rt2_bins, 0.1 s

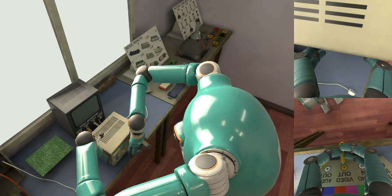R 358 3 32, 2 -2 -100, 45 89 0, 0, tips 0 -11 130, 12 1 131, -12 8 131. L 536 86 59, 6 -26 -96, -95 28 -13, 90, tips 0 54 145, 12 -53 146, -12 -53 147. Base. Camera 194 535 967, 15 -69 -71, -98 -21 0

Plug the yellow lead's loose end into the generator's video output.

0 128 128 128 128 128 128 255 128 128 128 128 128 128 128 128 128 128 128 128 128 128 128 72 128 128 128 128 128 128 128 128 128 128 128 128
